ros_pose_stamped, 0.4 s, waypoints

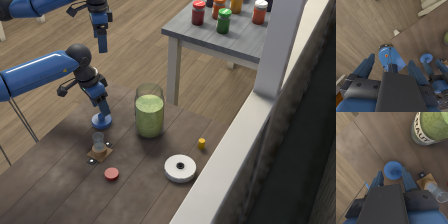R 403 -99 66, 23 8 -97, 34 -94 0, 52. L 447 114 182, 0 0 -100, 0 -100 0, 94. Base. Camera 298 -1091 916, 24 71 -66, 96 -29 3
right_pose: {position: {x: 0.4029, y: -0.0992, z: 0.0658}, orientation: {x: -0.977, y: -0.172, z: -0.121, w: 0.020}}
right_gripper: {position: 0.0515}
left_pose: {position: {x: 0.4467, y: 0.1140, z: 0.1818}, orientation: {x: -1.000, y: 0.000, z: 0.000, w: 0.000}}
left_gripper: {position: 0.0940}
base: {forward: 0.0000, left: 0.0000, turn_left: 0.000}

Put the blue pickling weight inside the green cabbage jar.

right_pose: {position: {x: 0.4025, y: -0.1020, z: 0.0502}, orientation: {x: -0.977, y: -0.172, z: -0.121, w: 0.021}}
left_pose: {position: {x: 0.4467, y: 0.1137, z: 0.1818}, orientation: {x: -1.000, y: 0.000, z: 0.000, w: 0.000}}
base: {forward: 0.0000, left: 0.0001, turn_left: 0.000}
